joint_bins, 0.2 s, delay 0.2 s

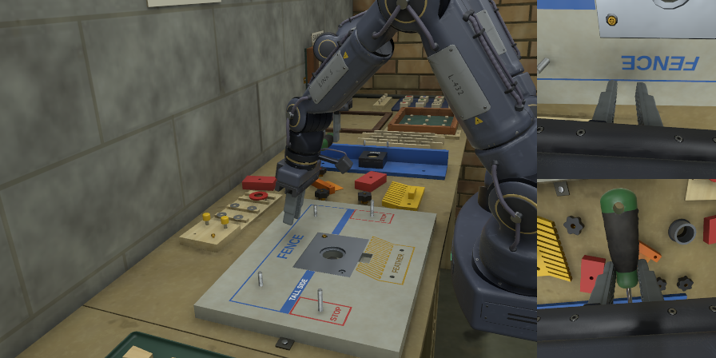R joints -9 29 -1 86 -20 68 106, 504 -193 159, 0 0 -100, 100 1 0, 25. L joints -23 35 -10 104 -26 38 29, 492 111 74, 21 -1 -98, 8 100 0, 22. Torso joints 521. Base. Camera 140 957 503, 40 -85 -35, -91 -41 -6

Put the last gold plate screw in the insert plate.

128 128 128 128 128 128 128 0 143 148 134 84 135 147 108 50 128 128 128 128
